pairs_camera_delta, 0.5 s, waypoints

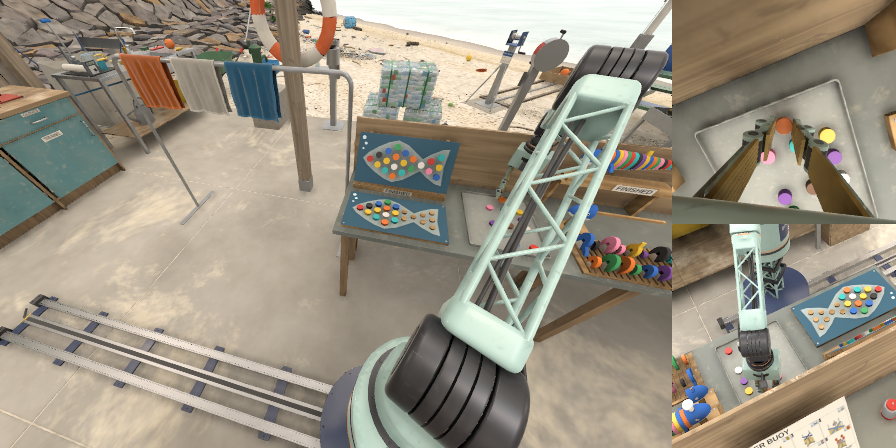R 802 -134 1109, 0 68 74, 72 51 -47, 30. Base. Camera 772, 0 -68 -73

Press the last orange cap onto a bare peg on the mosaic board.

position x=-97 y=-8 z=-45 rotation rx=-0.3 ry=-0.1 rz=+0.1 grip=-30 | base forward=+0 left=+0 turn_left=+0.0
